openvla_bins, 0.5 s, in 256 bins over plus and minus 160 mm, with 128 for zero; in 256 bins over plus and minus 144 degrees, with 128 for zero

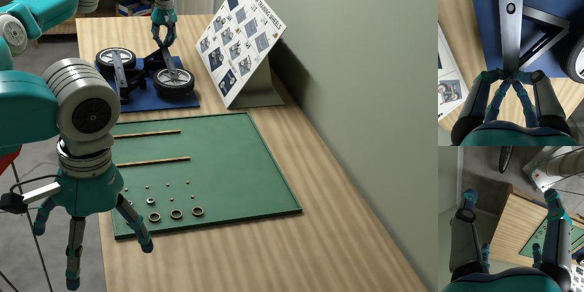R -166 119 648, -9 79 61, 12 -60 79, 126, tips 0 -73 123, 72 0 123, 0 72 123, -72 0 123. L -184 -342 1631, -9 78 61, -50 50 -71, 12, tips 0 14 122, 14 0 122, 0 -11 123, -13 0 123. Base. Camera 1677, 9 -79 -61

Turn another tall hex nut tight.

128 128 128 128 128 128 255 128 128 128 128 128 128 128 128 128 128 128 128 128 128 128 128 128 128 65 128 139 130 140 128 131 128 113 131 112 128 131 128 128 128
